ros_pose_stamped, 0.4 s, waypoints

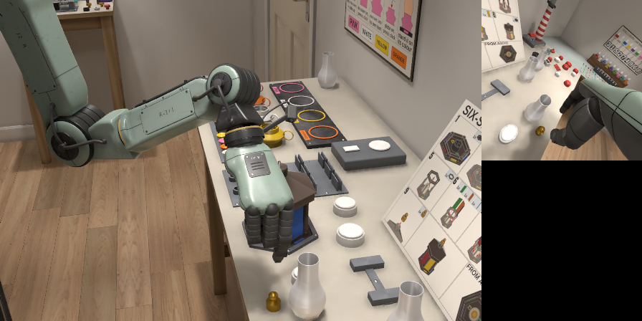R 378 -423 987, 0 0 -100, -15 -99 0, 24, tips 19 26 149, 20 86 150, 8 52 89, -14 48 80. Base. Camera 20 -1108 1556, 36 80 -47, 90 -43 -3
pose: {position: {x: 0.3784, y: -0.4232, z: 0.9866}, orientation: {x: 0.997, y: -0.075, z: 0.000, w: 0.002}}
gripper: {position: 0.0238}
thumb: {thumb_x: 0.0192, thumb_y: 0.0261, thumb_z: 0.1487}
index: {index_x: 0.0201, index_y: 0.0858, index_z: 0.1496}
middle: {middle_x: 0.0081, middle_y: 0.0521, middle_z: 0.0895}
ring: {ring_x: -0.0135, ring_y: 0.0484, ring_z: 0.0798}
base: {forward: 0.0000, left: 0.0000, turn_left: 0.000}

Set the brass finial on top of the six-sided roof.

pose: {position: {x: 0.3764, y: -0.4292, z: 0.9225}, orientation: {x: 0.976, y: -0.220, z: 0.001, w: 0.001}}
thumb: {thumb_x: 0.0190, thumb_y: 0.0257, thumb_z: 0.1489}
index: {index_x: 0.0196, index_y: 0.0863, index_z: 0.1499}
middle: {middle_x: 0.0081, middle_y: 0.0521, middle_z: 0.0896}
ring: {ring_x: -0.0135, ring_y: 0.0484, ring_z: 0.0799}
